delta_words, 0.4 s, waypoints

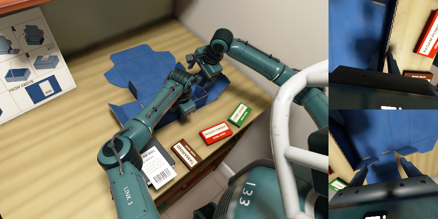R 216 668 657, -12 98 17, -53 -21 82, 92. L 154 727 517, 18 98 11, 54 0 -84, 24. Base. Camera 758, 10 80 59, 99 -13 0

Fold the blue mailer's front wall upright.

R right 1 down 3 near 1 cw 1 open 1 L down 9 away 1 tipaway 0 close 6 B500500500
